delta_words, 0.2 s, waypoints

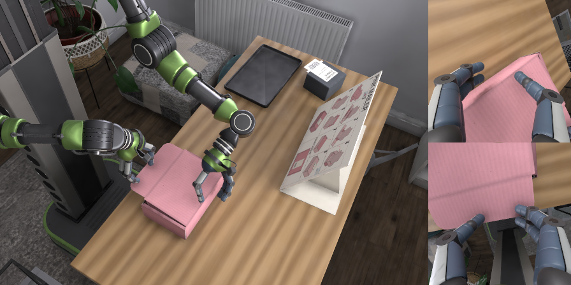R -188 983 625, 17 98 -7, -62 5 -78, 52, tips 0 -35 145, 12 34 147, -12 34 147. L 25 1007 549, -9 83 -55, -88 -33 -35, 52, tips 0 35 145, 12 -34 147, -12 -34 147. Base. Camera 1900, 3 80 60, 100 -3 0

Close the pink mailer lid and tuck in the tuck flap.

R down 1 near 1 tipaway 0 open 1t500500500i500500500m500500500 L down 2 tipaway 0t500500500i500500500m500500500 B500500500
